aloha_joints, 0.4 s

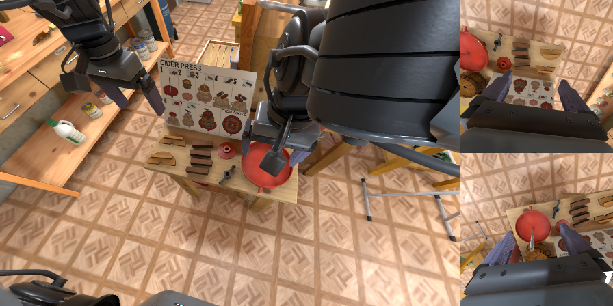R joints 163 6 -133 110 -33 59 -164, 390 -33 346, 0 0 -100, 0 100 0, 94. L joints -20 146 35 104 -75 50 140, 443 299 359, 0 0 -100, 0 100 0, 94. Torso joints 551. Base. Camera 222 15 645, 45 11 -89, 24 -97 0
[-0.341, 2.556, 0.618, 1.821, -1.307, 0.876, 2.436, 1.00, 2.844, 0.112, -2.315, 1.917, -0.584, 1.022, -2.864, 1.00, 0.551, 0.000, 0.000, 0.000]

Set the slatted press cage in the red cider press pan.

[-0.346, 2.559, 0.623, 1.818, -1.302, 0.876, 2.442, 1.00, 2.847, 0.111, -2.322, 1.915, -0.586, 1.024, -2.872, 1.00, 0.551, 0.008, -0.010, 0.000]
